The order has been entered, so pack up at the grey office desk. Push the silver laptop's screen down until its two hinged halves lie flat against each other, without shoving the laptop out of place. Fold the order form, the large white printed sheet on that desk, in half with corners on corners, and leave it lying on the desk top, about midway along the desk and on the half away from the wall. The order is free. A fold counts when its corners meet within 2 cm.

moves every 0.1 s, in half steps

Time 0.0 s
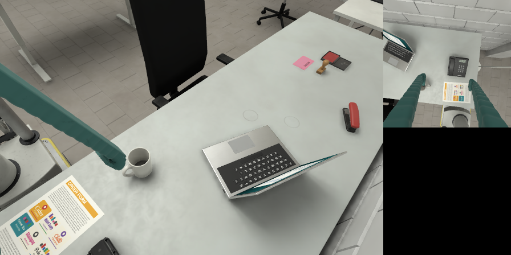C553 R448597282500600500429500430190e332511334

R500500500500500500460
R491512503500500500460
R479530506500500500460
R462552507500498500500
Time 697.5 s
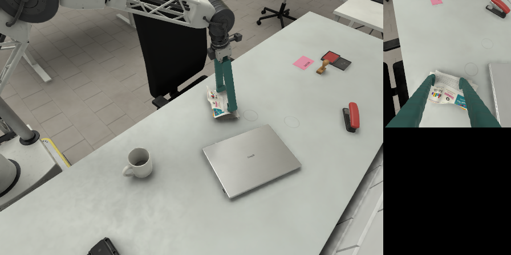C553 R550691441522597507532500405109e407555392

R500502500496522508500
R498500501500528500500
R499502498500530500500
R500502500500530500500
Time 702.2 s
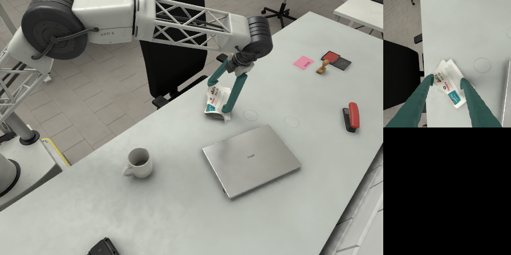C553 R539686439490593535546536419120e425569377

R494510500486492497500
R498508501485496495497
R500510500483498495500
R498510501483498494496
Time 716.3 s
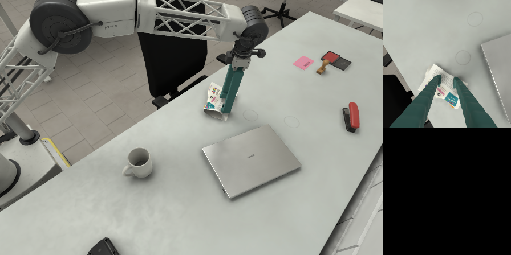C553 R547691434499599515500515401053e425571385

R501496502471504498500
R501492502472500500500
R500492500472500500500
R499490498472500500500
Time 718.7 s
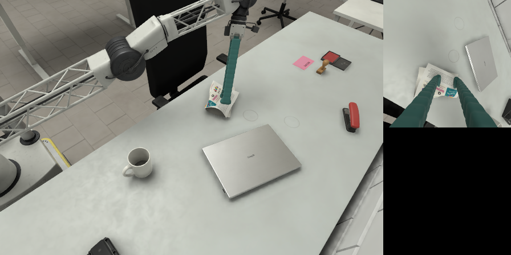C553 R547685435494590456489456411057e442628426

hold
hold
hold
hold
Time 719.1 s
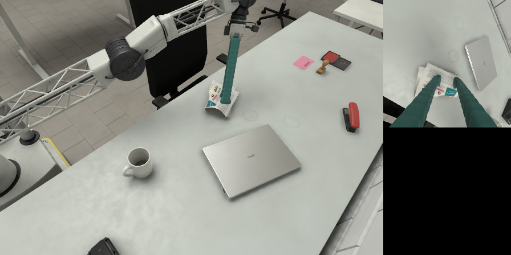C553 R546685435494590456489456411057e442628427

hold
hold
hold
hold
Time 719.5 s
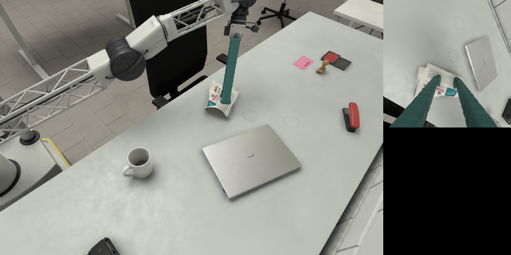C553 R546685435494590456489456411057e442628427

hold
hold
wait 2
R502494499503500497497e487442488
R499490498507502495500e466380472
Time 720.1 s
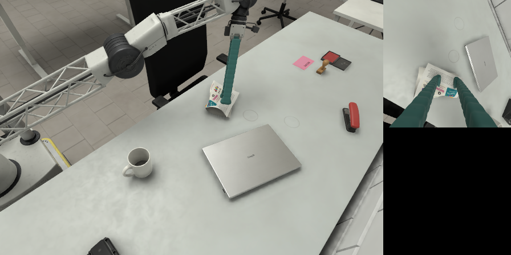C553 R547685435494590457488456411057e441624426

R490486497511502494496e454350461
R487484494514502493500
R485484495520502491500
R485482495522502490497
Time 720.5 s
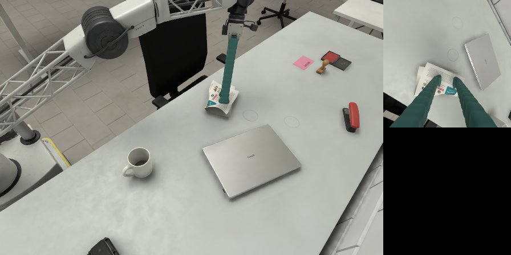C553 R545683434496592462485462409053e432598419

R488486496522502490496
R494492502522502490500
R498498505523502492500
R496488499524502491500
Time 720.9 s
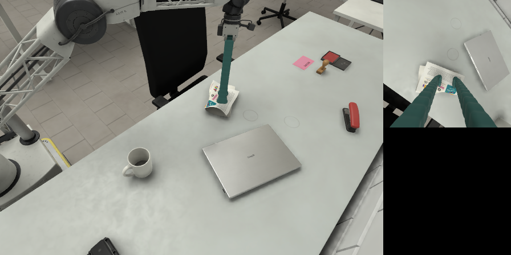C553 R543681434501597474482475405049e423580410

R496488499524502489500
R496490499524502489500
R496490501522502490500
R497492497515500495500
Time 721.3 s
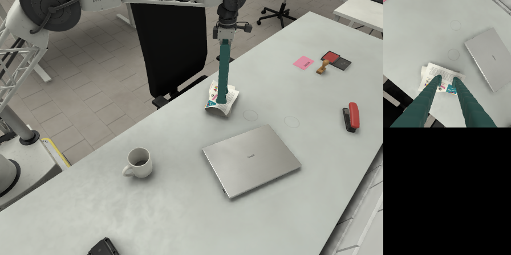C553 R542679434509599490479492403049e414564400

hold
hold
hold
hold
hold
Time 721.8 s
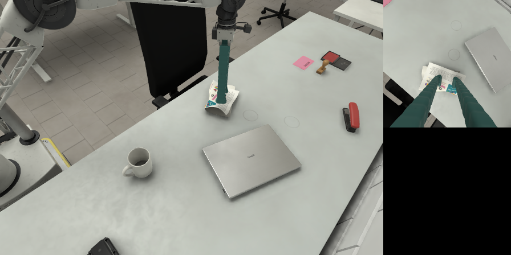C553 R542679434509599492479494402049e413562398

R502498499
hold
hold
hold
R491494499501502502497
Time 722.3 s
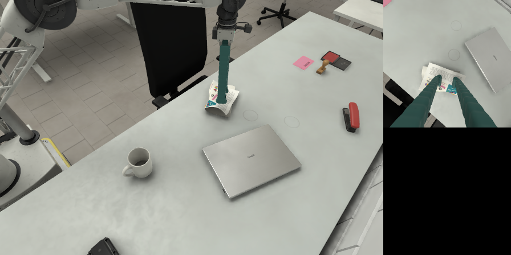C553 R542679434509599492479494402049e413562398

R484490497
R480486497501502504500
R478488497502502506500
R478490497502502506500
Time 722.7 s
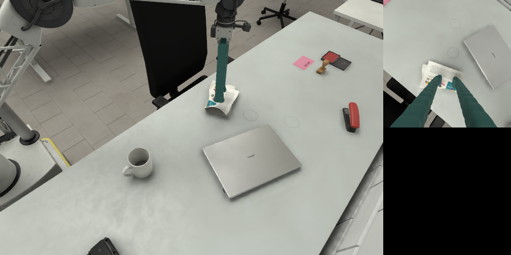C553 R539677434507599492478494403048e412560397

R478490497502502506500
R477494496502504506500
R476502494502504506497
R474502493502502506500
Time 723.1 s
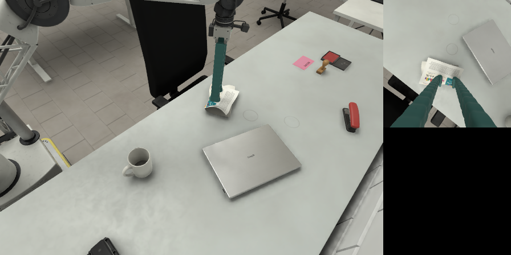C553 R534676433503600494476495403043e410559396

R474500493500502506500
R476502492500504506500
R476504494
R486508497501502504500
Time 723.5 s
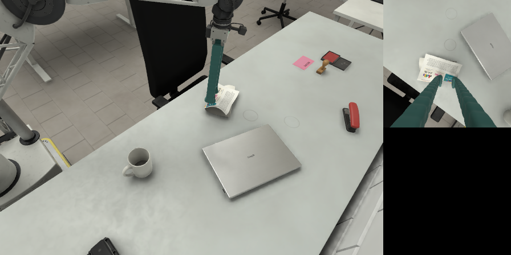C553 R529677431500600494474494404043e409557394

R494512500
R499518498
R500514500500498500500
R504516499502490499500
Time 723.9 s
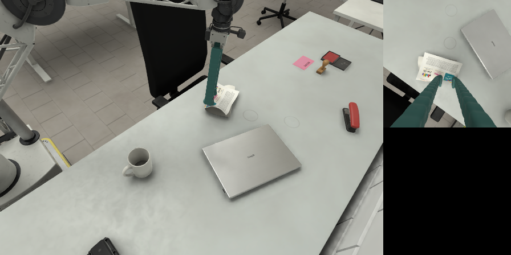C553 R528679431499600495474495404043e409557394

R506520500502482499500
R510518498504480499500
R511520500504480499500
R510518498504482499500
